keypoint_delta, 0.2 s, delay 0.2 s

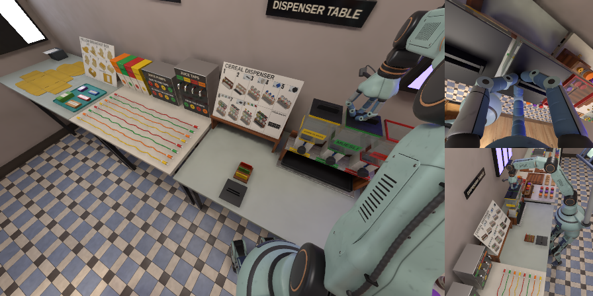R 500 373 423, 8 100 -4, 87 -9 -48, 9, tips 0 -9 144, 12 6 146, -13 6 146. Base. Camera 721, 0 81 59, 100 0 0

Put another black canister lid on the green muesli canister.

R500496500489500506509498495t500492501i506504501m493504501 B500500500
